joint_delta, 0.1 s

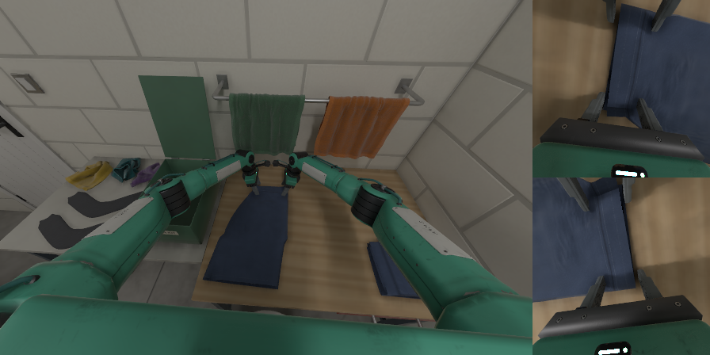R joints 64 6 -81 37 83 -65 -63, 744 -43 831, 0 26 -97, 100 0 0, 60. L joints 61 11 -75 41 79 -68 -65, 741 94 828, 0 -25 -97, -100 1 0, 60. Torso joints 764. Base. Camera 138 6 1555, 68 5 -73, 7 -100 0

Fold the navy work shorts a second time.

R497492502483501504489500 L498493501486499505493500 B500500500
